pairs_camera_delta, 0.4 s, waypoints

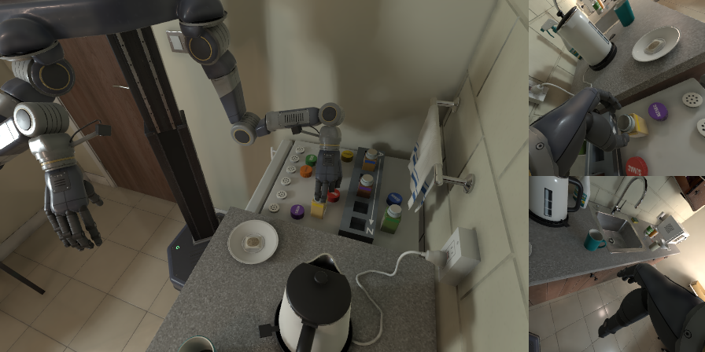R -379 101 628, 7 70 71, 32 66 -68, 96, tips 15 -12 123, 21 106 124, 4 106 125, -13 107 122, -28 104 102. L 180 45 884, 7 70 71, 16 -71 69, 49, tips 15 -15 124, 24 -79 126, 6 -79 126, -10 -40 66, -22 -39 59. Base. Camera 791, -7 -70 -71

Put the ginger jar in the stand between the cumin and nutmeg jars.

R: position x=+0 y=+0 z=+0 rotation rx=-0.1 ry=+0.0 rz=+0.0 | L: position x=+1 y=+10 z=+10 rotation rx=+0.0 ry=-0.4 rz=-0.3 grip=-6 thumb thumb_x=+0 thumb_y=-4 thumb_z=+0 index index_x=+0 index_y=+5 index_z=-1 middle middle_x=+0 middle_y=+5 middle_z=-1 ring ring_x=+0 ring_y=+0 ring_z=+0 little little_x=+0 little_y=+0 little_z=+0 | base forward=+0 left=+0 turn_left=+0.0
